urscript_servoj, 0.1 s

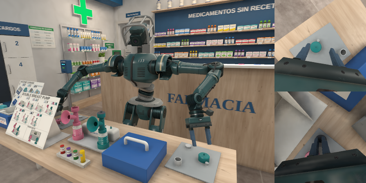R joints 59 77 -88 89 -126 47 69, 463 -548 43, 37 -28 -88, -62 -78 -1, 11. L joints 44 90 -69 106 -125 54 72, 406 536 99, 35 29 -89, 64 -77 0, 66. Torso joints 441. Base. Camera 1165 629 522, -84 -49 -23, -50 87 -2
servoj([1.0269, 1.3519, -1.5348, 1.5448, -2.1992, 0.8139, 1.2010]) # right
rq_move(229) # right
servoj([0.7735, 1.5762, -1.2082, 1.8561, -2.1862, 0.9448, 1.2535]) # left
rq_move(103) # left
set_torso([0.441])
set_base([0.000, 0.000, 0.0000])

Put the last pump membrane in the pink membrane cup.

servoj([1.0265, 1.3512, -1.5350, 1.5435, -2.1990, 0.8130, 1.2007]) # right
rq_move(254) # right
servoj([0.7476, 1.5600, -1.2272, 1.8098, -2.2106, 0.9113, 1.2963]) # left
set_base([0.000, 0.000, -0.0002])
